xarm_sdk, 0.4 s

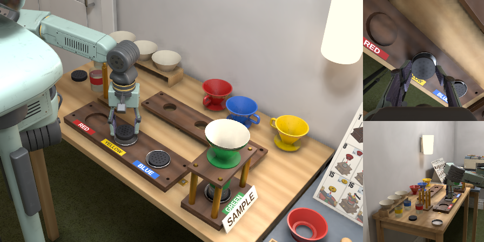R 505 -22 69, 0 1 -100, 65 -76 -1, 56. Base. Camera -180 -765 906, 62 48 -62, 65 -76 6
arm.set_servo_cartesian([504.6, -22.1, 68.8, -179.6, -0.3, 40.3])
arm.set_gripper_position(395)
base.move(0.0, 0.0, 0.0)

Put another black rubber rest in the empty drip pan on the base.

arm.set_servo_cartesian([505.1, -24.3, 66.4, -180.0, -0.1, 40.2])
arm.set_gripper_position(379)
base.move(0.1, 0.1, 0.0)
